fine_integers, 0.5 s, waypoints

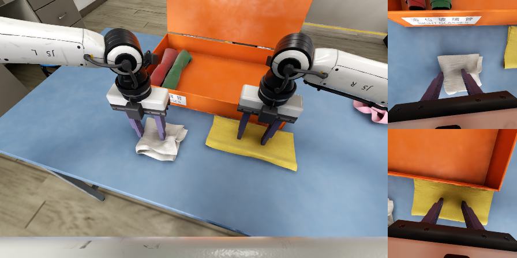R 425 -169 16, 0 1 -100, -29 -96 0, 58. L 436 123 19, 0 0 -100, -17 -99 0, 56. Base. Head 0 55. Camera 142 0 460, 57 0 -82, 0 -100 0
42496,-16915,1618,-31025,4600,69,5759,43559,12322,1875,31282,-2619,-24,5622,0,0,0,-8,9591

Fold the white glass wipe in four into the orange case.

42488,-16903,1179,-31026,4601,57,5759,43559,12306,1209,31276,-2619,-11,5621,-3,-5,-2,-2,9589
